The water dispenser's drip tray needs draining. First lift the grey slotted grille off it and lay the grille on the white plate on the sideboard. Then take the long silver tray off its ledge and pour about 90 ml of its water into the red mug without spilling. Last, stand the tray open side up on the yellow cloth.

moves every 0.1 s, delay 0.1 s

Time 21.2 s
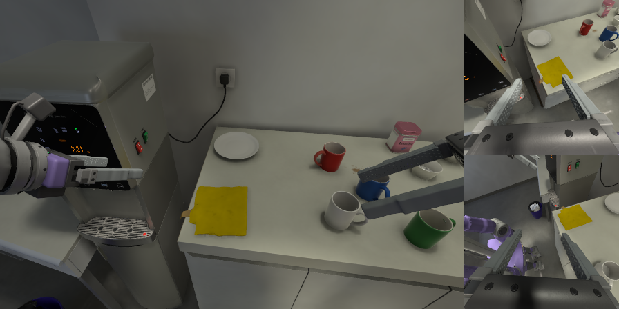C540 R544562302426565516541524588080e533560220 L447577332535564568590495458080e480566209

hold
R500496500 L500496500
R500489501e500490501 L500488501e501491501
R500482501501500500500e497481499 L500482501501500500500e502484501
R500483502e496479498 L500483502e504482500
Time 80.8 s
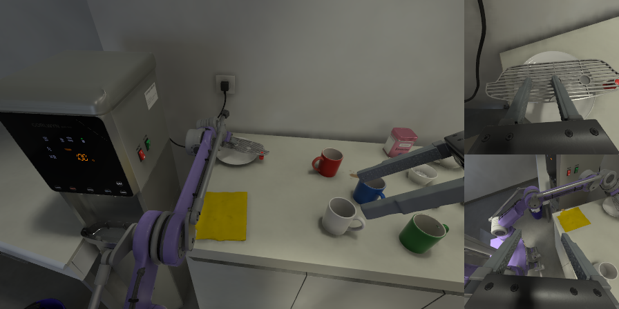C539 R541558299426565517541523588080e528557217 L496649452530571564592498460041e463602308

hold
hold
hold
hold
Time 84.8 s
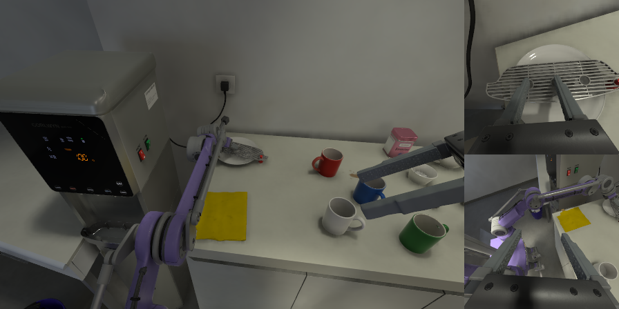C539 R541558299426565517541523588080e528557217 L496656453530571564592498460049e463604310

hold
hold
hold
hold
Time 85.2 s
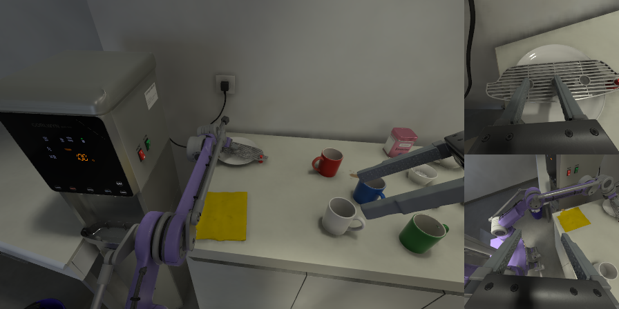C539 R541558299426565517541523588080e528557217 L496656453530571564592498460049e463604310

hold
hold
hold
hold
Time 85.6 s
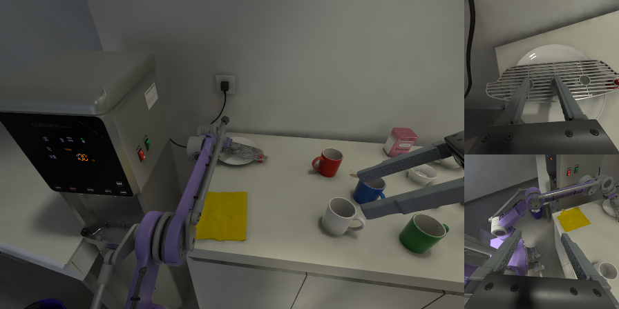C539 R541558299426565517541523588080e528557217 L496656453530571564592498460049e463604310

hold
hold
hold
hold
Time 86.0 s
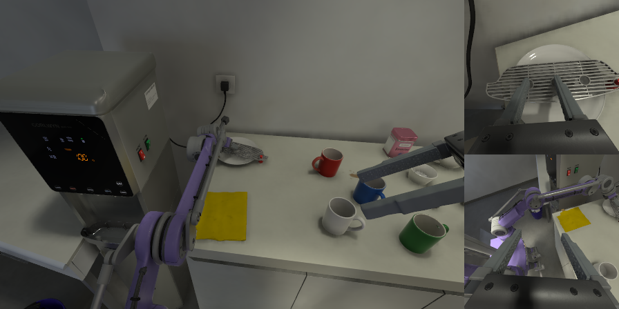C539 R541558299426565517541523588080e528557217 L496656453530571564592498460049e463604310

hold
hold
hold
hold
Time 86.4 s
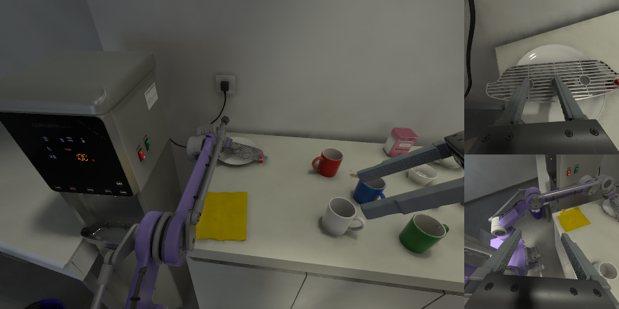C539 R541558299426565517541523588080e528557217 L496656453530571564592498460049e463604310

hold
hold
hold
hold
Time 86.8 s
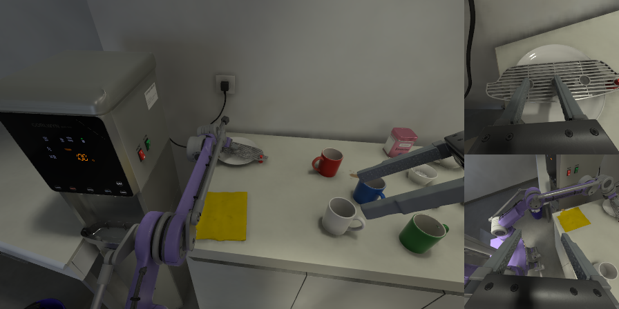C539 R541558299426565517541523588080e528557217 L496656453530571564592498460049e463604310

hold
hold
hold
hold
